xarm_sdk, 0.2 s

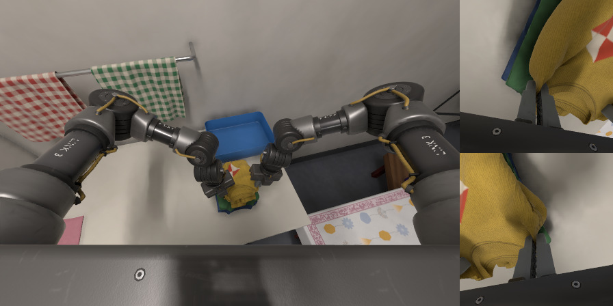R 410 -117 99, -5 17 -98, 5 -98 -17, 4. L 374 24 98, 4 -19 -98, 43 -88 19, 4. Base. Head 0 56. Camera 121 0 760, 56 0 -83, 0 -100 0
right.set_servo_cartesian([410.5, -117.3, 98.8, -170.2, 2.1, 3.5])
right.set_gripper_position(27)
left.set_servo_cartesian([374.2, 24.1, 97.8, 169.0, 2.7, 25.6])
left.set_gripper_position(34)
base.move(0.0, 0.0, 0.0)
head.move(0.0, 56.0)

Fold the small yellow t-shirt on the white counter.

right.set_servo_cartesian([415.1, -115.6, 116.4, -168.7, 4.6, -3.9])
right.set_gripper_position(25)
left.set_servo_cartesian([377.7, 26.1, 115.1, 168.1, 4.9, 33.0])
left.set_gripper_position(19)
